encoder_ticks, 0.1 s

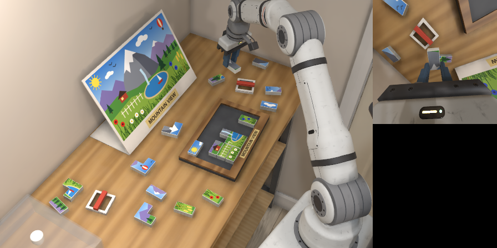R joints 32 44 75 4 53 156, 643 -344 93, 14 -2 -99, 17 98 0, 27. Torso joints 493. Base. Camera -88 724 1136, 45 -52 -73, -75 -66 0
2407,2552,2902,2092,2652,3827,27,493,0,0,2048

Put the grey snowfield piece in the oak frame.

2379,2480,3036,2100,2593,3794,22,493,0,0,2048
